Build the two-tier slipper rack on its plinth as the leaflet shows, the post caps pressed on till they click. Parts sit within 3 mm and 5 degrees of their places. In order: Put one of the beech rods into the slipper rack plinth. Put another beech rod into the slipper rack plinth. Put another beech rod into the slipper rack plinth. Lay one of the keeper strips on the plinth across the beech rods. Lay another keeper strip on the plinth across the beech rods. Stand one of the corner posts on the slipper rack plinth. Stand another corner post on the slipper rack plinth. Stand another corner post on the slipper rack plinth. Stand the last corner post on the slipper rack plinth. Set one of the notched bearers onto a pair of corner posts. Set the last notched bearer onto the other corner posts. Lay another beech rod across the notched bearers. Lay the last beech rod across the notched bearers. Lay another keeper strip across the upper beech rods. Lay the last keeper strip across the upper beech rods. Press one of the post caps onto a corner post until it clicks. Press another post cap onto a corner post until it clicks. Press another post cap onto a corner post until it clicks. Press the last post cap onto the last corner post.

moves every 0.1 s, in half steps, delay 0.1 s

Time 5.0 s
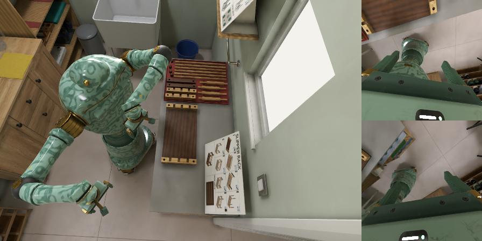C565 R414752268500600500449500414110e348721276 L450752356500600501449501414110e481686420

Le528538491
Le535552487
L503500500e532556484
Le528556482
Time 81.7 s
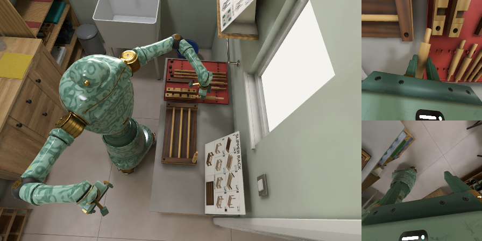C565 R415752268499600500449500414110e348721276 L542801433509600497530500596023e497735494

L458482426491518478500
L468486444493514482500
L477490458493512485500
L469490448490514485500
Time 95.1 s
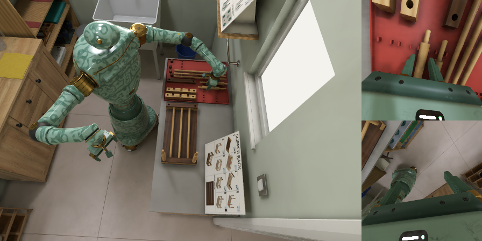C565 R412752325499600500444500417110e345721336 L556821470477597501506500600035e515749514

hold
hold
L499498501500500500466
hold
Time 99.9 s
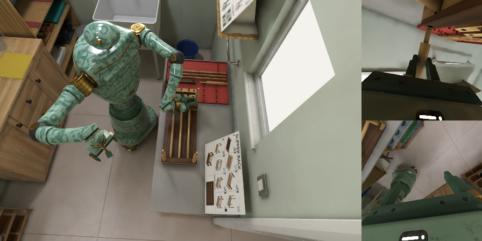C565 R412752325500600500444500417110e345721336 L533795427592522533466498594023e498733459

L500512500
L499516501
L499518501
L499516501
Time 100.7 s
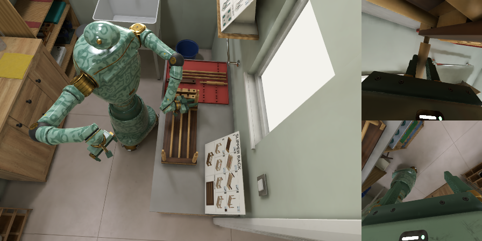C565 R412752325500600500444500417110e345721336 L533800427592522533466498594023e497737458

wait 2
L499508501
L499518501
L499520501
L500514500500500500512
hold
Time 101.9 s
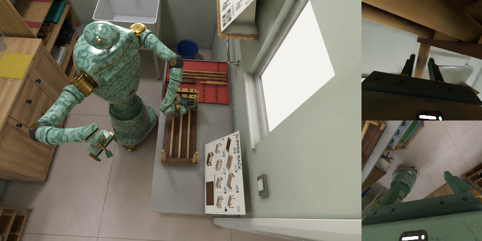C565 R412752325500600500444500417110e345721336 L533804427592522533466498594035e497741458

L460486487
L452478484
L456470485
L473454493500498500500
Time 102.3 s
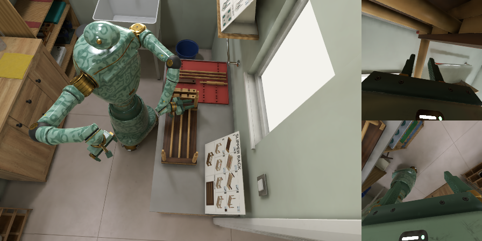C565 R412752325499600500444500417110e345721336 L525800424592522533466498594035e493737454

L493438502499496501500e501448504
L504416507499494504500
L506396508499492504500
L506390511499490504500
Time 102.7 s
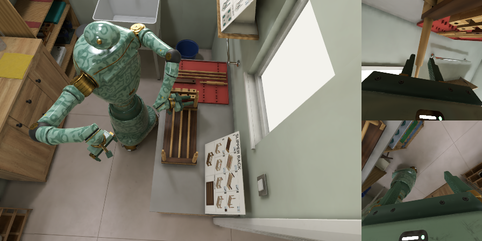C565 R412752325499600500444500417110e345721336 L524785424590524536464498593035e492725454

L504396510499490504500
L506418508499490504500e500446525
L506442508499490504500e500464520
L509452514497488506500
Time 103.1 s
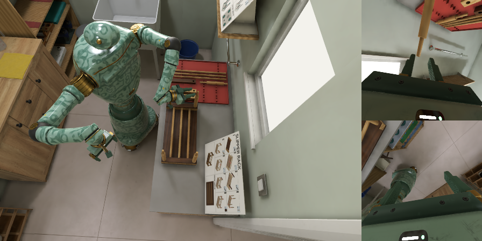C565 R411752325500600500444500417110e345721336 L525767426587528540458498591035e492709459

L510452518495482509500
L513468524492474511500
L519482529489468514500
L519496532488468516500
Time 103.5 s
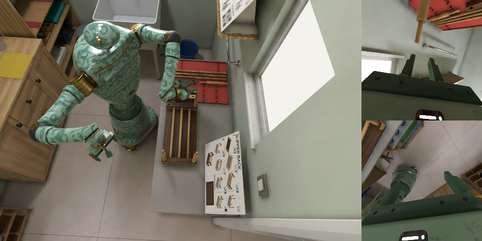C565 R411752325500600500444500417110e345721336 L527758430577536552444499583035e492702463

L519504532486468514500
L518510531485466513500
L516514529483466512500
L519516529482468510500
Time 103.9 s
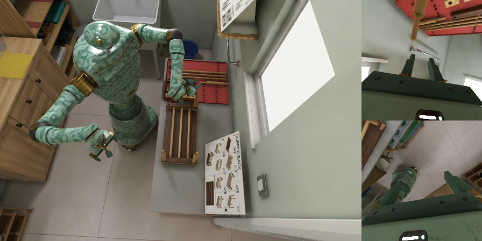C565 R412752325500600500444500417110e345721336 L531759436558550564426500567035e494702466

L519518529482468510500
L518518528482468510500
L516518527482468510500e525516526
L516518527480468509500
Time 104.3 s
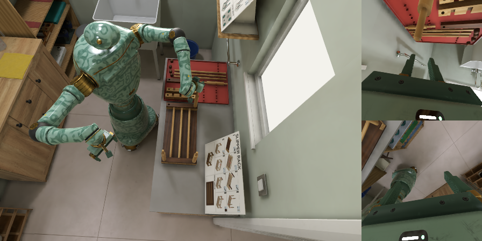C565 R412752325500600500444500417110e345721336 L535763442538562568412502547035e498703470

L516518527480466509500
L517518525482468510500
L517518525480468509500
L516518524480468506500
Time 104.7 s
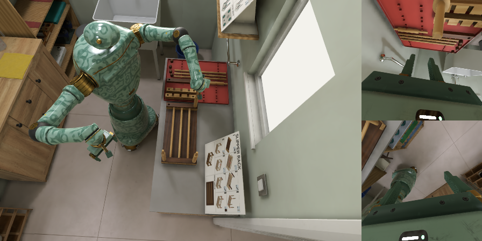C565 R412752325500600500444500417110e345721336 L539767447516574565403501524035e502707475

L517516522482470505500e525522529
L512512517486478503500e520520528
L510508513490484502500e513512518
L510510513489482500500e515514525
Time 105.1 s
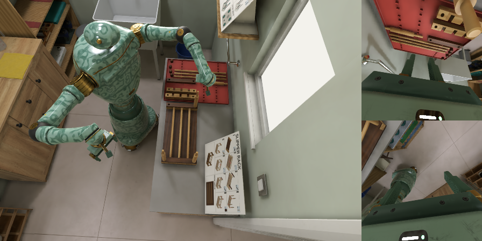C565 R412752325499600500444500417110e345721336 L542771452502582558400500504035e507710481

L514514517484476499500e516520535
L519522521482470499500e518520539
L522526521480468498500e516518541
L522526521480468495500e519526549
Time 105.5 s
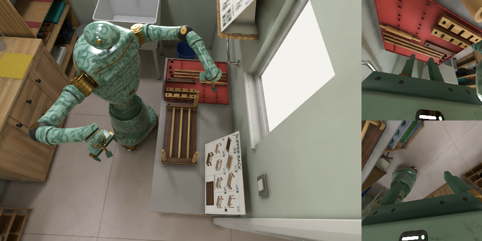C565 R412752325500600500444500417110e345721336 L545775455493588547401500485035e510714488

L522528521479466493500e521532553
L523528522479466493500e516522549
L523528522480468492500e511514549
L523526522483466489500
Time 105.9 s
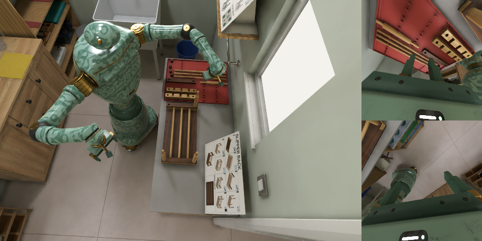C565 R412752325500600500444500417110e345721336 L549780459487593533407500464035e514719498

L524526521483466489500
L527528521484468488500
L527528521483468486500
L526526522483468486500
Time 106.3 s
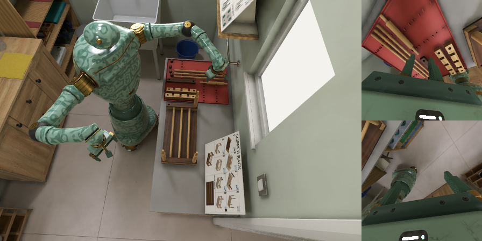C565 R412752325500600500444500417110e345721336 L556787464490598517420502440035e515722508

L526524522483468486500
L526524522484468485500
L529526522486468486500
L530526523487466485500
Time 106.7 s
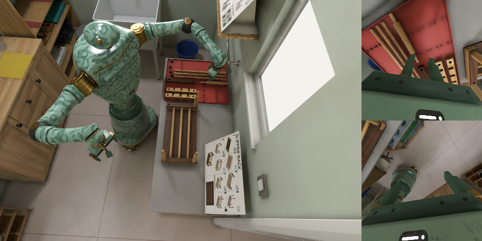C565 R412752325500600500444500417110e345721336 L560792468497600505435502424035e515725518

L530526523490466482500
L532524525491468480500
L532524525491468480500
L532524525493468479500
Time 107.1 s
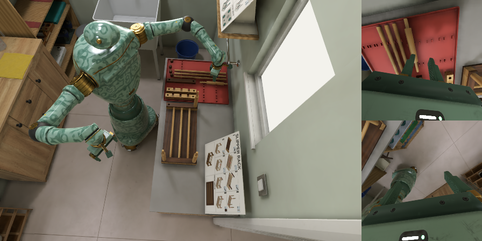C565 R412752325500600500444500417110e345721336 L567798473509600498456502410035e514728526

L533524526493468479500
L533524526493466479500
L530526526493468482500
L523524519495476485500
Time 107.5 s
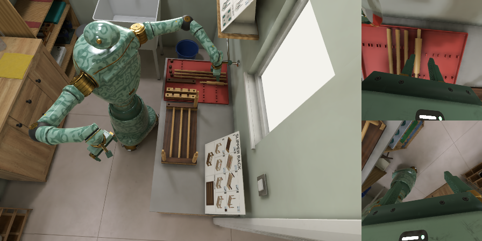C565 R412752325500600500444500417110e345720336 L574804478525597497480502402035e513730531

L517524517497482489500e499504504
L509524508498490493500e500506500
L503522503e501506496
L500512500
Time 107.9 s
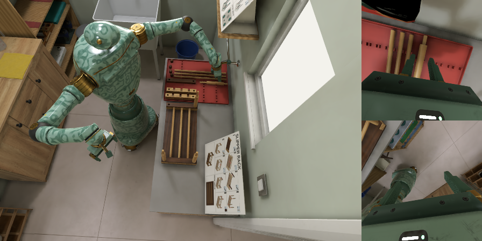C565 R412752325499600500444500417110e345721336 L578809482533594499494501400035e513732531

hold
hold
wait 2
L499518499
L499536499499500499500
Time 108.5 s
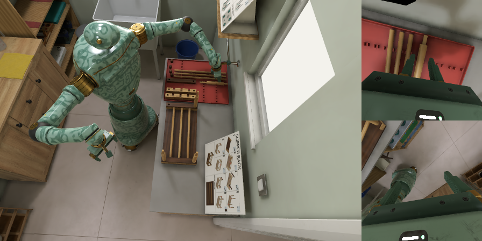C565 R412752325499600500444500417110e345721336 L578811482533594499494501400035e513732531

L499544499
L500540500
L500536500
L499528499
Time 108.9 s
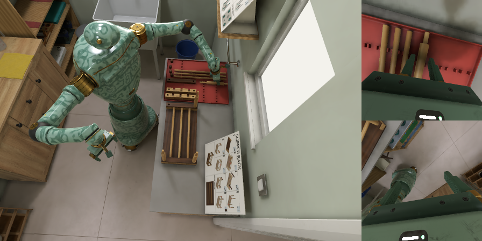C565 R412752325499600500444500417110e345721336 L578820481534594498494500400035e514736529

L499516501
hold
hold
L500500500500500500466
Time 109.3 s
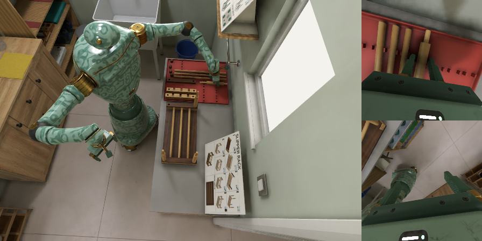C565 R412752325500600500444500417110e345721336 L578823481534594498494500400035e514738528

hold
hold
hold
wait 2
L497498500500498500510
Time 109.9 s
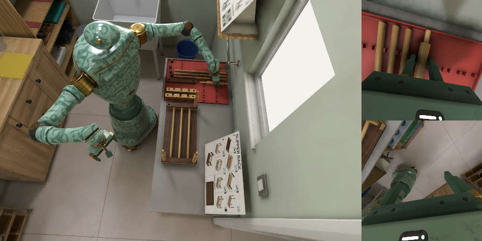C565 R412752325500600500444500417110e345721336 L578823481534594498494500400033e514739528

hold
L500490500500500500500
L500472500
L499456501
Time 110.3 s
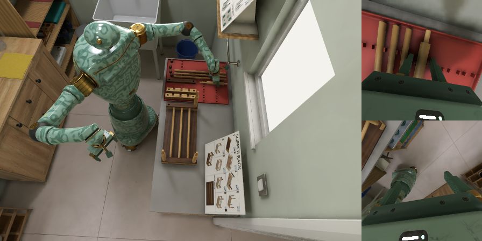C565 R412752325499600500444500417110e345721336 L578823481534594499495500400043e514738528

L499446501500500500491
L499452501
L500466500
L500482500
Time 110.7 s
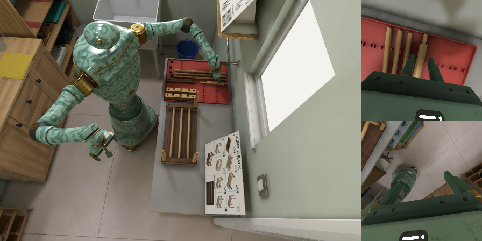C565 R412752325500600500444500417110e345721336 L578814481534594498494500400034e513734531

hold
hold
hold
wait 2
L499518501e504498490
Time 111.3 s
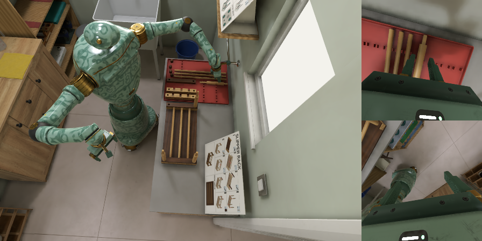C565 R412752325499600500444500417110e345721336 L578811481534594498494500400034e513733531

L499536501e505508486
L500542500e504516487
L499540499e504520487
L499536501e503520491
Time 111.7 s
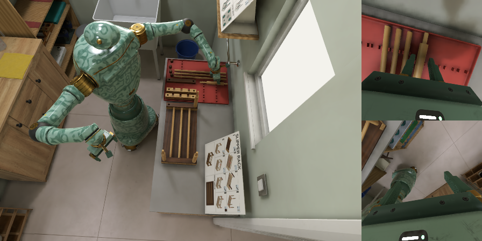C565 R412752325499600500444500417110e345721336 L578818481534594498494500400034e514735529

L499530501
L500516500
L499508501
hold
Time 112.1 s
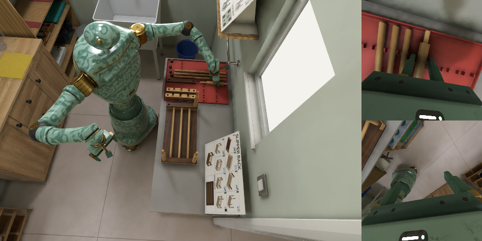C565 R412752325500600500444500417110e345721336 L578823481534594498494500400034e514738528

L496502501500500503466
L496502501
L497502500
L497502500500500500500
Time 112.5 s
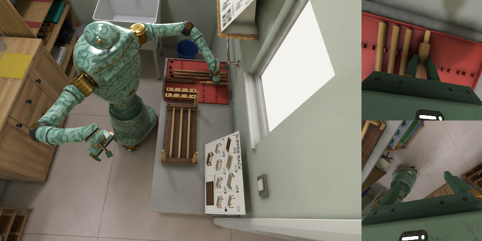C565 R412752325499600500444500417110e345721336 L578823481533594498494500400022e514738527

hold
hold
hold
Le499512504
Le496528513
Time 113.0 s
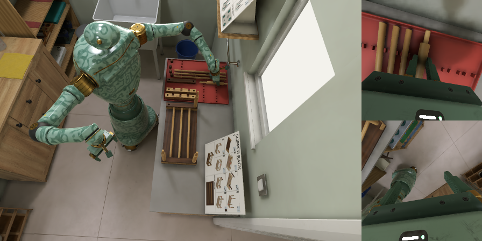C565 R412752325500600500444500417110e345721336 L578823481534594499494501400022e514738527

Le493534516
Le492534514
Le492534511
L497502503e493534510
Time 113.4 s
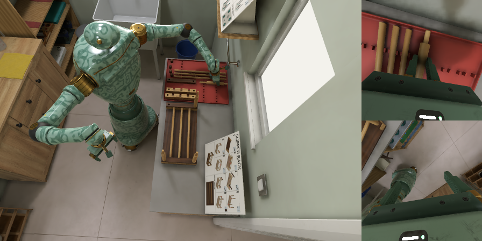C565 R412752325500600500444500417110e345721336 L578823481534594499494501400022e513744530

Le492536509
Le492534509
hold
L497502503
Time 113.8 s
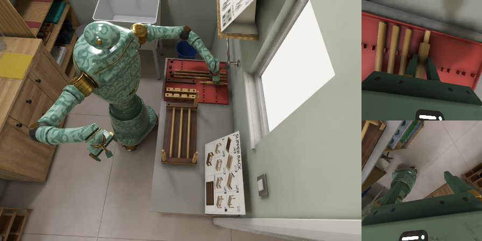C565 R412752325500600500444500417110e345721336 L578823481534594498494500400022e511751532

hold
hold
L496478501
L493452502500498503500
L483438495500494508500
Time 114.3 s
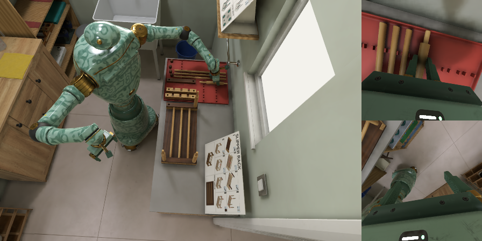C565 R412752325499600500444500417110e345721336 L578822481534594498494500400022e511751533

L467444485499488516500
L450458477498484523500
L439470471496480527500
L433476469496478530500
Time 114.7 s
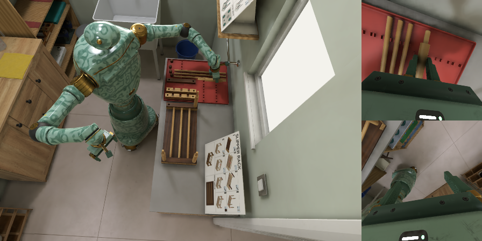C565 R412752325500600500444500417110e345721336 L573812479527596499500499400022e512746533

L431478467496478533500
L431478467496478533500
L431476467496476533500
L430476466496476533500
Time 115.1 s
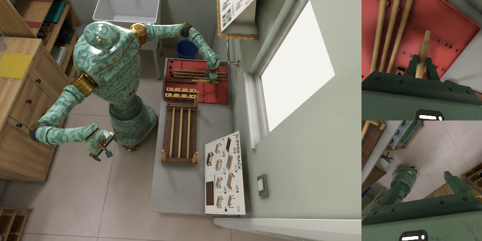C565 R412752325499600500444500417110e345721336 L557806471503600499518498402022e513744530

L429476465494478533500
L430478466492478531500
L433478466488478530500
L434480464486478529500
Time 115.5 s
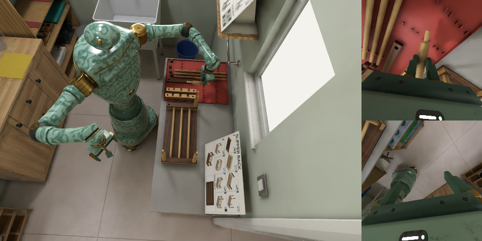C565 R412752325499600500444500417110e345721336 L543801464481598493535500406022e514742528

L433482463486476529500
L433482463486476529500
L434482462484478529500
L436482463482478527500
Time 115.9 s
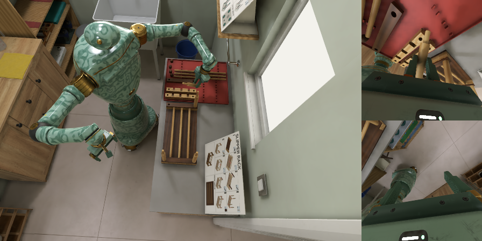C565 R412752325499600500444500417110e345721336 L531798457466592481549500413022e513742531

L434484462482476527500
L436484463481476526500
L437484462479478524500
L438484463478478523500
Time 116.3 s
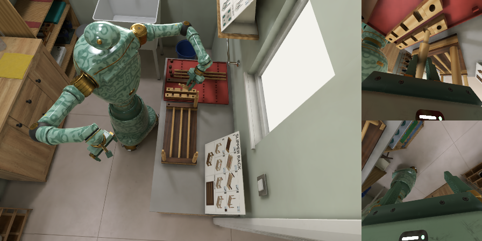C565 R412752325499600500444500417110e345721336 L515794448454580461565501424022e511745535

L437484462475476523500
L440486462475476523500
L440486462475478520500
L441486463473478519500
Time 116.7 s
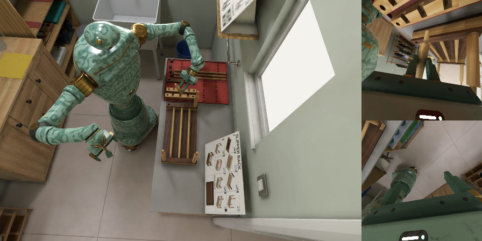C565 R412752325500600500444500417110e345721336 L502791440450564441576500436022e509749540

L441488463473476519500
L443492464475478517500
L448496467476480516500
L460512475480484512500
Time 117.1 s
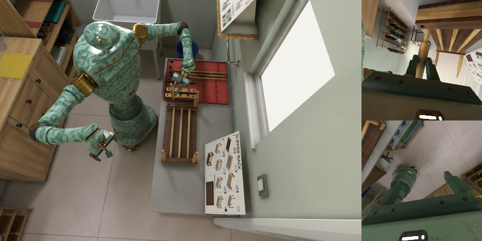C565 R412752325500600500444500417110e345721336 L492789432454548425585500447022e506754544

L474528484487488507500
L487530493493494504500
L496522499
L497512500
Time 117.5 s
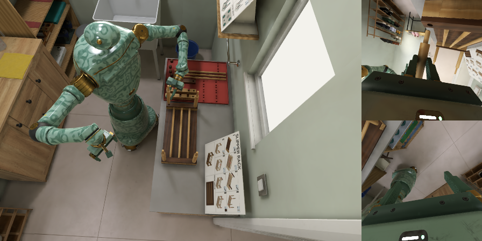C565 R412752325500600500444500417110e345721336 L485793428459535416590501456022e504760544

L500504500
hold
hold
hold
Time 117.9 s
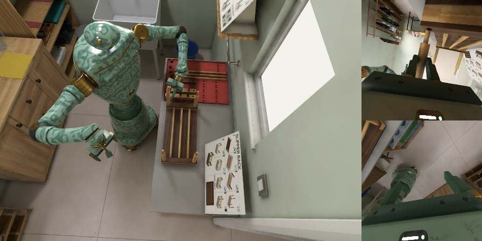C565 R412752325500600500444500417110e345721336 L484795427459534416590501456022e503761544

L500502500499498499500
L503504500500498497500
L501508501
L500510500e501498496
L500516500
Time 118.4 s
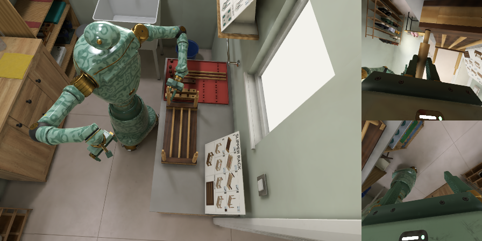C565 R412752325500600500444500417110e345721336 L485796427460535415590500457022e503761544

L500518500
L499516501
L500508500
L500502500
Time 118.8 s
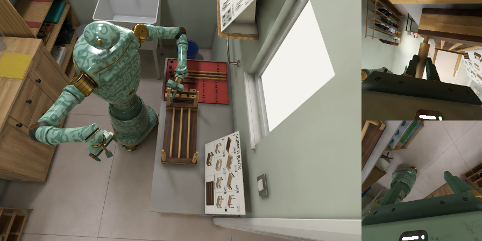C565 R412752325499600500444500417110e345721336 L485800427460535415590500457022e503763544

hold
L499500501
hold
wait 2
L500510500
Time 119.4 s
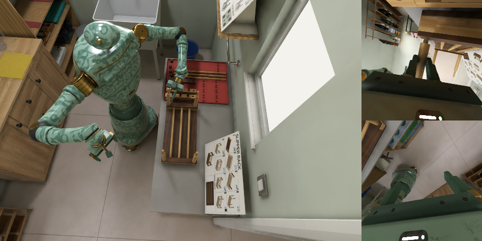C565 R412752325500600500444500417110e345721336 L485801427460535415590500457022e503763544

L500520500
L500518500
L500512500500500500512
L500506500
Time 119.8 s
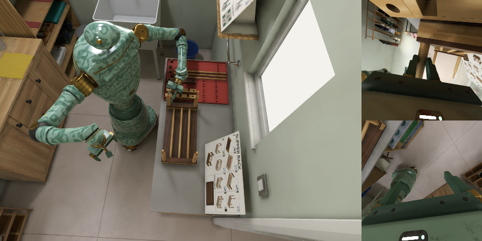C565 R412752325499600500444500417110e345721336 L485804427460535415590500457022e502765543

hold
L500500500
hold
hold
L507494518
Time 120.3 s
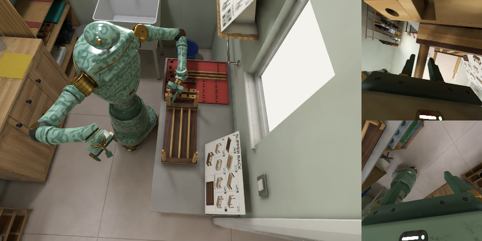C565 R412752325499600500444500417110e345721336 L485805427460535415590500457034e502765543

L518488536
L521482545
L519480543
L513484529503506497500
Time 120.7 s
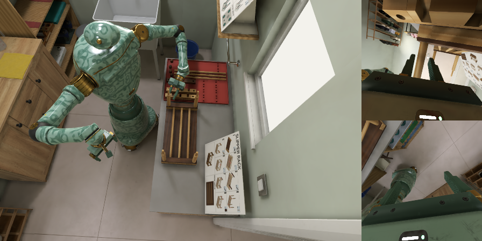C565 R412752325500600500444500417110e345721336 L488802435460535415590500457034e500763548

L507490513510512493500
L507492507520520485500
L510492510529526478500
L514490514535530475500
